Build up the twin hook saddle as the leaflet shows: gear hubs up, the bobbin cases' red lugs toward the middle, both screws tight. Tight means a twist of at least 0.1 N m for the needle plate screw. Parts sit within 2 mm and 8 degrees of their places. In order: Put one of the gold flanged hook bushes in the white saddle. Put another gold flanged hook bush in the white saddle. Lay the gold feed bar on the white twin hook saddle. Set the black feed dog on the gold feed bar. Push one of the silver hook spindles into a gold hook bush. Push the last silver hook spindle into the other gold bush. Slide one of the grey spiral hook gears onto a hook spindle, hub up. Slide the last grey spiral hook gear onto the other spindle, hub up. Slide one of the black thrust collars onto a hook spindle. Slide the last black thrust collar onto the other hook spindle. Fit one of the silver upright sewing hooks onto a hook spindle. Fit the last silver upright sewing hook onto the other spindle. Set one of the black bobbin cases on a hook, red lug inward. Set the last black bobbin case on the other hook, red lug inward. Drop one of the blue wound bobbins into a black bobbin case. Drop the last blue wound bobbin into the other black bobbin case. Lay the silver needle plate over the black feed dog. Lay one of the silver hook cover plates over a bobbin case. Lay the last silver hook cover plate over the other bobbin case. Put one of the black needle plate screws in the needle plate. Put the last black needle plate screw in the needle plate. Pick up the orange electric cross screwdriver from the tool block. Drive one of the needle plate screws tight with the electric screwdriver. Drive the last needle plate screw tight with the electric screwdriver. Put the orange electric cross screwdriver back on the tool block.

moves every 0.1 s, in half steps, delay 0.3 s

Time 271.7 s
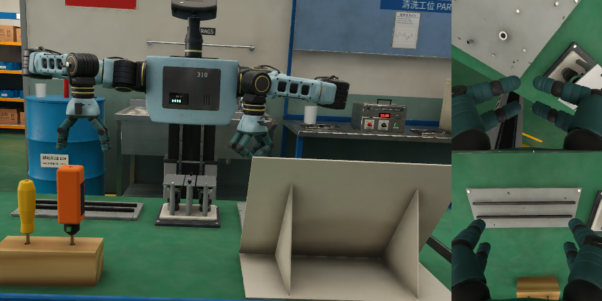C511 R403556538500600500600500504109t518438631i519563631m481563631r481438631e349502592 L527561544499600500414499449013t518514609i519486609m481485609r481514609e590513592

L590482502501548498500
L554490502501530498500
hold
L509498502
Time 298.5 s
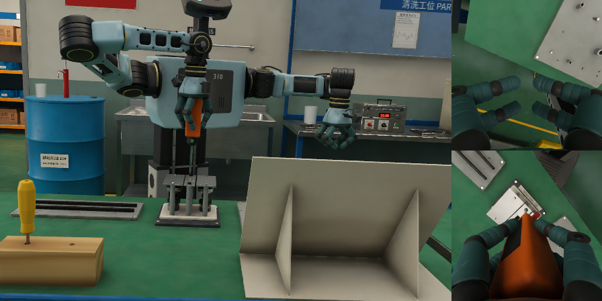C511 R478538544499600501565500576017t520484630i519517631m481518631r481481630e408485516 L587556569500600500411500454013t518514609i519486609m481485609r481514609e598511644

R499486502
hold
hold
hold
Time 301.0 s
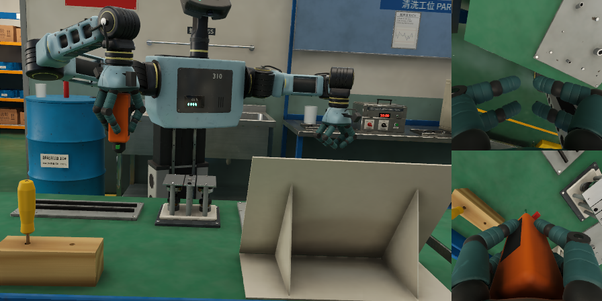C511 R439533477500600502565499576017t519483630i519517631m481518631r481481630e384498524 L586556569500600500411500454013t518514609i519486609m481485609r481514609e598510644

R469522404
R482530410
R494536417
R501540424
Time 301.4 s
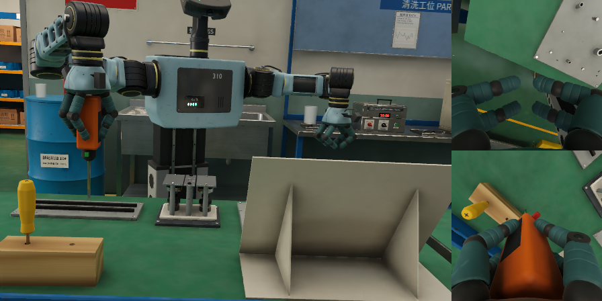C511 R429534459500600502565498576017t519483630i519517631m481518631r481481630e391498520 L586556569500600500411500454013t518514609i519486609m481485609r481514609e598510644

R502540446
R502538468
R501526488
Ri501465479m501463478r501536479
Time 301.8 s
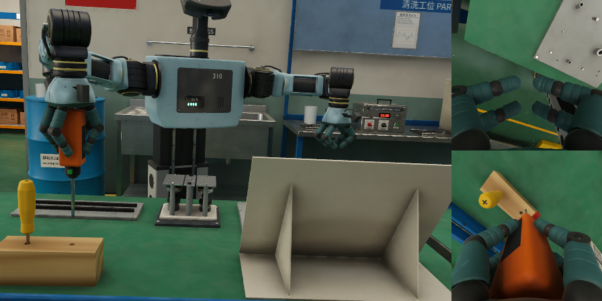C511 R428541445500600502565499576017t519483630i519517631m481518631r481481630e402499514 L586556569500600500411500454013t518514609i519486609m481485609r481514609e598510644

R500502503
R500498503
hold
hold
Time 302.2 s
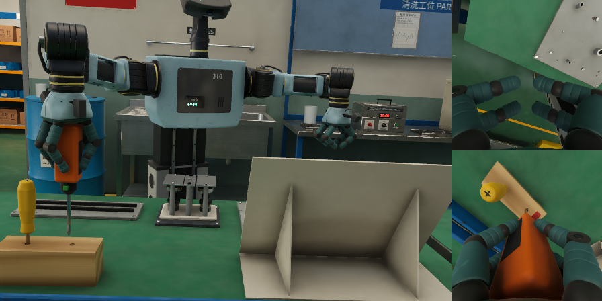C511 R428545442499600501565500576017t519483630i519517631m481518631r481481630e403500513 L586556569500600500411500454013t518514609i519486609m481485609r481514609e598510644

R505504504i501465479m501463478r501536479e506494499
R509512505t499522490i501465479m501463478r501536479
R509516505i501465479m501463478r501536479
R508518503i501465479m501463478r501536479
R505516504i501465479m501463478r501536479
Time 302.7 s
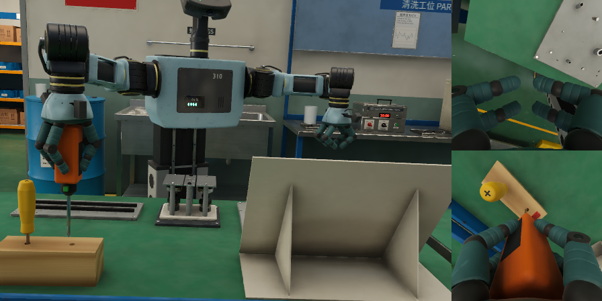C511 R429546441499600501565500576017t519483630i519517631m481518631r481481630e403500513 L586556569500600500411500454013t518514609i519486609m481485609r481514609e598510644

R502516504i501465479m501463478r501536479
Ri501465479m501463478r501536479
Ri501465479m501463478r501536479
Ri501465479m501463478r501536479
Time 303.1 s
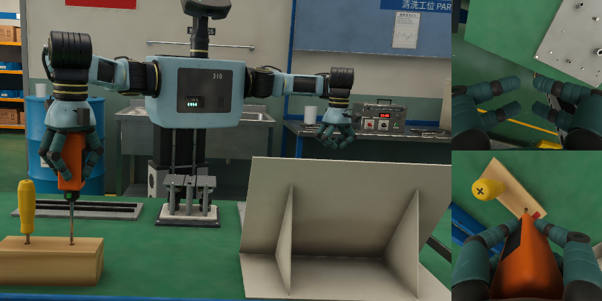C511 R430550441499600501565500576017t519483630i519517631m481518631r481481630e403501513 L586556569500600500411500454013t518514609i519486609m481485609r481514609e598510644

Ri501465479m501463478r501536479
Ri501465478m501463477r501536478
Ri501465478m501463477r501536478
Ri501465479m501463478r501536479
Ri501465479m501463478r501536479
R501496506i501465479m501463478r501536479
R501494506i501465478m501463477r501536478
Ri501465478m501463477r501536478
Ri501465479m501463478r501536479
Ri501465479m501463478r501536479
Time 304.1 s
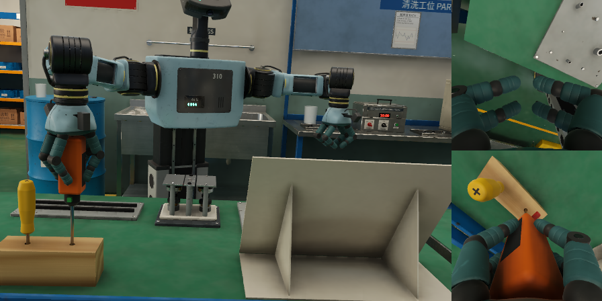C511 R430551442499600501565500576017t519483630i519517631m481518631r481481630e403501513 L586556569500600500411500454013t518514609i519486609m481485609r481514609e598510644

Ri501465478m501463477r501536478
Ri501465478m501463477r501536478
R500508503i501465478m501463477r501536478
R500530503i501465479m501463478r501536479
R499550504i501465478m501463478r501536479
R499564504i501465478m501463478r501536479
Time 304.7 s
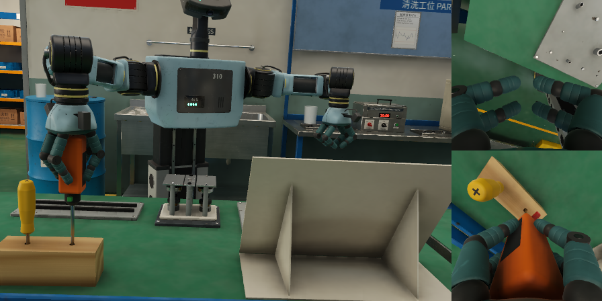C511 R430550442499600501565500576017t519483630i519517631m481518631r481481630e403501513 L586556569500600500411500454013t518514609i519486609m481485609r481514609e598510644

R499560504i502465478m502463478r502536479
R499548504i502465478m502463478r502536479
R499530504i502465478m502463478r502536479
Ri502465478m502463478r502536479
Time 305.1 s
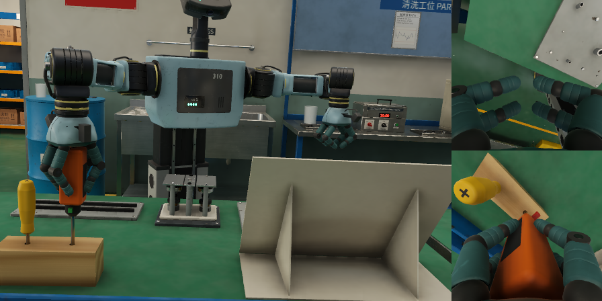C511 R430559442499600501565500576017t519483630i519517631m481518631r481481630e402505513 L586556569500600500411500454013t518514609i519486609m481485609r481514609e598510644

Ri502465478m502463478r502536479
Ri502465478m502463478r502536479
Ri502465478m502463478r502536479
Ri502465478m502463478r502536479
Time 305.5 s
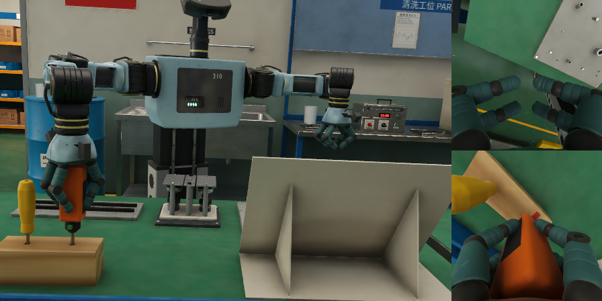C511 R430565442499600500565500576017t519483630i519517631m481518631r481481630e402506513 L586556569500600500411500454013t518514609i519486609m481485609r481514609e598510644

R502498504t499517493i501472485m501471485r501528486
Rt500506498i501490496m501489496r501510496
Rt500499500i500501500m500501500r500499500
Rt500497500i500503500m500503500r500497500
Rt500496500i500505500m500505500r500496500
Rt499487500i500515500m500514500r500488500
Rt499485501i500516500m500514500r500486500
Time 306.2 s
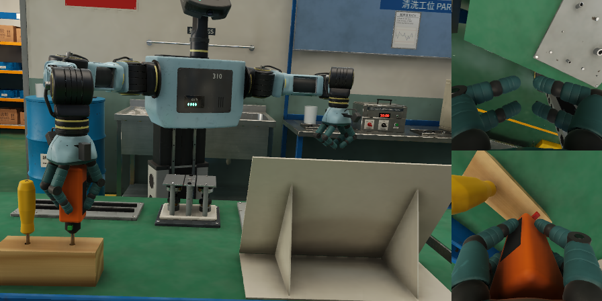C511 R430565442499600500565500576021t520481630i519518631m481520631r481479631e402507513 L586556569500600500411500454013t518514609i519486609m481485609r481514609e598510644

Ri500510500m500509500r500490500
Rt500496500i500503500m500503500r500497500
Rt500501500r500501500
hold
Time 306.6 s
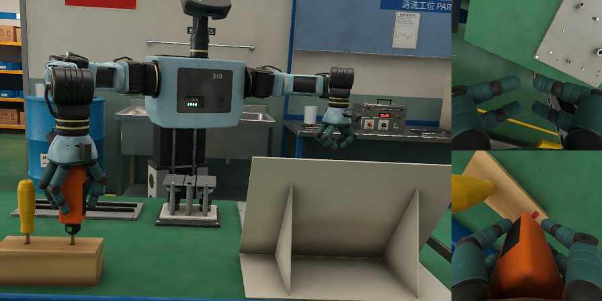C511 R430565442499600501565500576047t519468631i519531631m481531631r481468631e402507513 L587556569500600500411500454013t518514609i519486609m481485609r481514609e598510644

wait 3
R499494502
R498472503
R499444502
R499412504
R499390504e514454501
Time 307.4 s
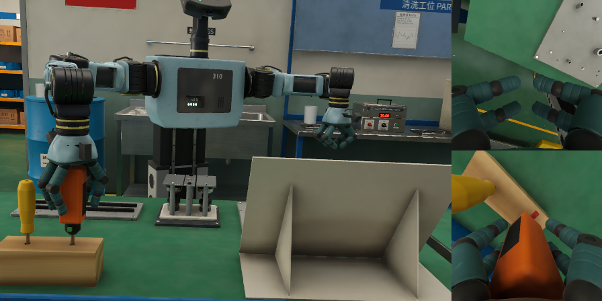C511 R430564442499600501565500576048t519468631i519532631m481532631r481467631e402507513 L587556569500600500411500454013t518514609i519486609m481485609r481514609e598510644

R499376507
R498376516
R498400547
R496428583
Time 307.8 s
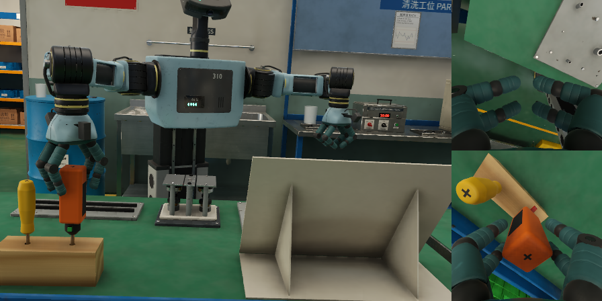C511 R430553442499600500565500576048t519468631i519532631m481532631r481467631e402502513 L586556569500600500411500454013t518514609i519486609m481485609r481514609e598510644

R493454612
R492466623
R494474615
R497480594
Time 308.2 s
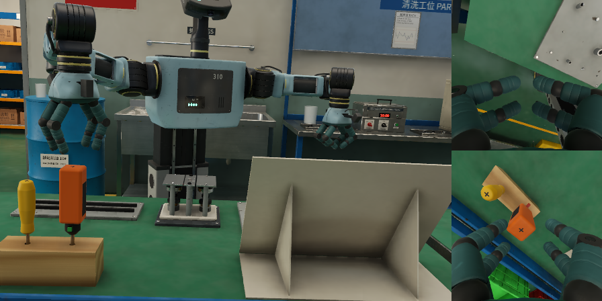C511 R430535447499600500565501576048t519468631i519532631m481532631r481467631e398496516 L587556569500600500411500454013t518514609i519486609m481485609r481514609e598511644

R497488562
R500494533
hold
hold
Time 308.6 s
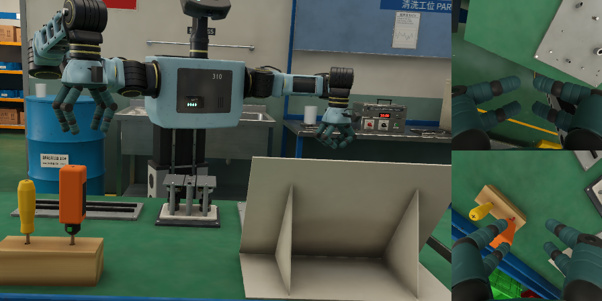C511 R429530466499600499565502576048t519468631i519532631m481532631r481468631e384498524 L586556569500600500411500454013t518514609i519486609m481485609r481514609e598511644

hold
hold
hold
hold
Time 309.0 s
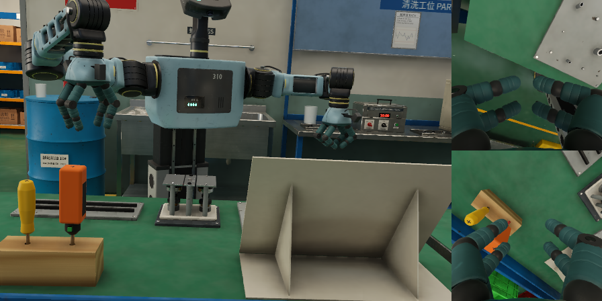C511 R429530469499600500565501576048t519468631i519532631m481532631r481468631e382499525 L587556569500600500411500454013t518514609i519486609m481485609r481514609e598511644

hold
hold
hold
hold
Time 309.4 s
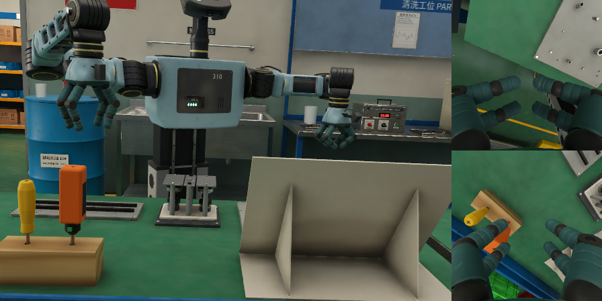C511 R429530470499600501565500576048t519468631i519532631m481532631r481468631e383499525 L587556569500600500411500454013t518514609i519486609m481485609r481514609e598511644

hold
hold
hold
hold
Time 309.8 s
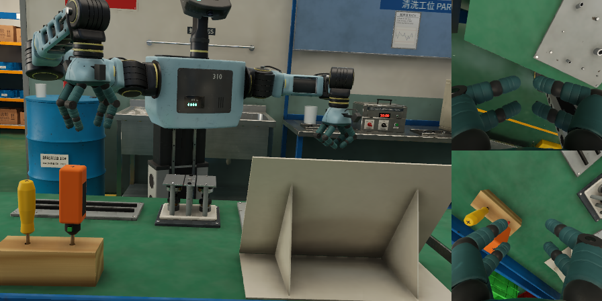C511 R429530470499600501565500576048t519468631i519532631m481532631r481468631e383499525 L587556569500600500411500454013t518514609i519486609m481485609r481514609e598511644

done
